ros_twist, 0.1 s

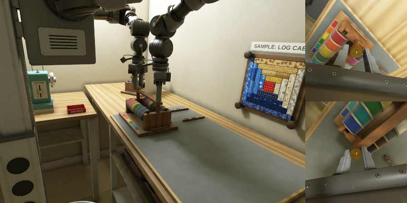R 402 -130 972, 1 0 -100, 54 84 0, 27. L 417 89 972, 0 0 -100, 88 47 0, 37. Base. Camera -30 -771 1206, 51 81 -31, 85 -52 4

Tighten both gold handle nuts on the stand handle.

right_twist: {linear: {x: 0.000, y: 0.000, z: 0.000}, angular: {x: 0.00, y: 0.00, z: 0.00}}
right_gripper: {position: 0.018}
left_twist: {linear: {x: 0.000, y: 0.000, z: 0.000}, angular: {x: 0.00, y: 0.00, z: 0.00}}
left_gripper: {position: 0.017}
cmd_vel: {linear: {x: 0.000, y: 0.000}, angular: {z: 0.00}}
